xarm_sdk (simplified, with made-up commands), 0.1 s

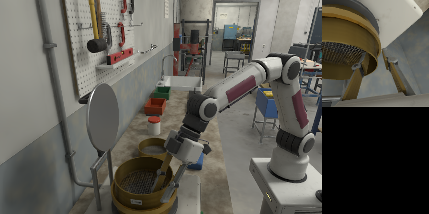R 605 348 1074, 42 32 -85, -60 80 0, 36. Camera 594 842 1540, 2 -93 -37, -100 -2 0
arm.set_servo_cartesian([604.6, 348.1, 1073.9, -179.9, 31.8, -142.9])
arm.set_gripper_position(211)

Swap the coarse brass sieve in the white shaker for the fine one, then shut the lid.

arm.set_servo_cartesian([603.6, 348.4, 1070.4, -179.9, 31.8, -142.9])
